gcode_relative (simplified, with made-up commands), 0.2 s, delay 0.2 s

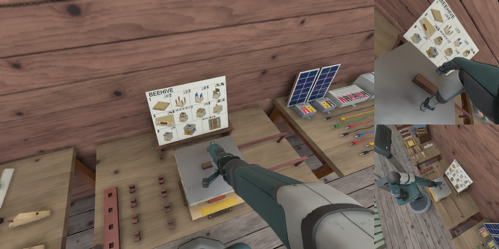R 166 472 255, 9 6 -99, 15 99 7, 90, tips 15 -6 125, 21 99 126, 4 99 126. Base. Head 70 53. Camera -34 244 873, 21 57 -80, 94 -35 0

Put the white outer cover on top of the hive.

G91 G1 X-4.2 Y-17.9 Z31.5 A0.0 B0.0 C0.0 S89.5
